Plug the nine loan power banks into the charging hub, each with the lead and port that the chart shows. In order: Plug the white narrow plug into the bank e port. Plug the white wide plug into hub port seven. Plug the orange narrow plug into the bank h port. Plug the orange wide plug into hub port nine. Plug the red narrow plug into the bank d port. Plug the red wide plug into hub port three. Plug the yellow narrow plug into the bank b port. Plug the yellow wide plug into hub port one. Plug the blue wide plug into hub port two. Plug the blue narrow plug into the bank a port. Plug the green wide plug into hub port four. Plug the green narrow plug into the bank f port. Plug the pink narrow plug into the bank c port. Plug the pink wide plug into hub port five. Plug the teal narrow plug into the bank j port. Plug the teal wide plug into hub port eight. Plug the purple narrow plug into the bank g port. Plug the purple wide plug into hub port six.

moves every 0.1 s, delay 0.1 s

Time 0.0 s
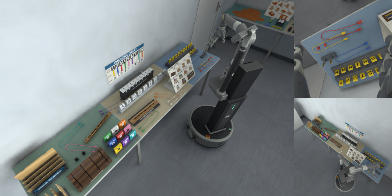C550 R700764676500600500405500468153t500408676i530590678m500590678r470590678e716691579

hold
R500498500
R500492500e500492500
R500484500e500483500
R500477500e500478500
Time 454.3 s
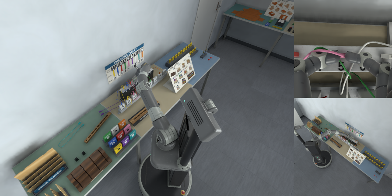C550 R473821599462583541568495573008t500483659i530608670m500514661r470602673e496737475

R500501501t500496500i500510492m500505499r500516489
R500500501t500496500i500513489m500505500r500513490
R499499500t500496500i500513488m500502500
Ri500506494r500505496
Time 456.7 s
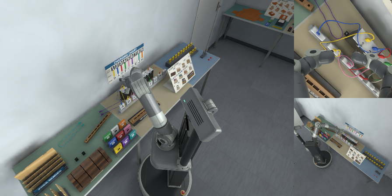C550 R449791525459589520493475597029t500473658i530625657m500525660r470625657e493683426

R453509462504476492500
R452512463505475491500
R453512463506476491500
R453510462507476492500
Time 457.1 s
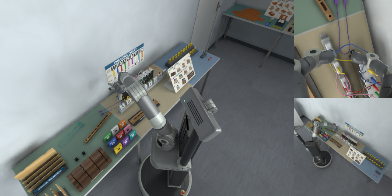C550 R428795508465593512455472585029t500473658i530625657m500525660r470625657e487684420

R453510462508475493500
R453511463509475493500
R453511463509476493500
R453511462510476494500e479512479
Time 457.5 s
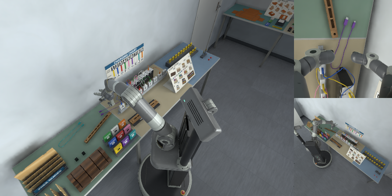C550 R407800491471595512424470558029t500473658i530625657m500525660r470625657e479687413

R454511462511476495500e479513478
R454512462511477495500
R453514464512477496500
R452519469513478496500
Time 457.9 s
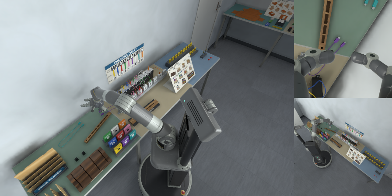C550 R387805475474595518407471522029t500473658i530625657m500525660r470625657e470693404

R451524474513479496500
R451530481513481497500
R453535489513482498500
R455539494512482498500
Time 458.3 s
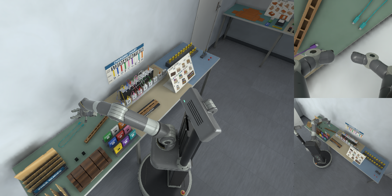C550 R365817465473592528404476486029t500473658i530625657m500525660r470625657e458706397

R458543498512484497500
R465546502510487498500
R472548503508490499500
R483541506505495500500
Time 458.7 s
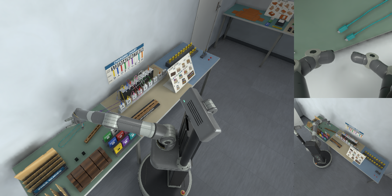C550 R348836464471589536409486462029t500473658i530625657m500525660r470625657e446727396

R491532506
R496517505500500502500
hold
R501500501
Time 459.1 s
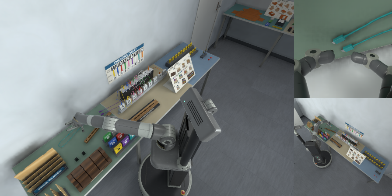C550 R344847466470588538410487459029t500473658i530625657m500525660r470625657e442741399

hold
hold
hold
R501499501
hold
